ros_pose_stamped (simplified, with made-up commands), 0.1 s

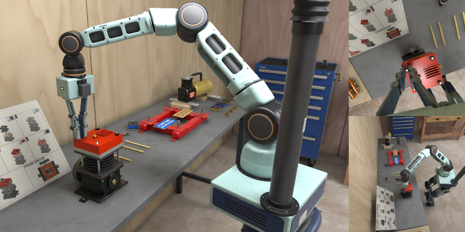R 526 292 223, 1 1 -100, 10 -99 -1, 12. Base. Camera -294 757 605, 63 -70 -34, -74 -67 2
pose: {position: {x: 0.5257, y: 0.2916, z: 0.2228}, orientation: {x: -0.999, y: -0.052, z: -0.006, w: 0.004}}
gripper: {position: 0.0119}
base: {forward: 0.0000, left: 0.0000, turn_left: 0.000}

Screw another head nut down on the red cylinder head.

pose: {position: {x: 0.5248, y: 0.2918, z: 0.2229}, orientation: {x: -1.000, y: -0.012, z: -0.005, w: 0.004}}
gripper: {position: 0.0000}
base: {forward: -0.0002, left: -0.0001, turn_left: 0.000}
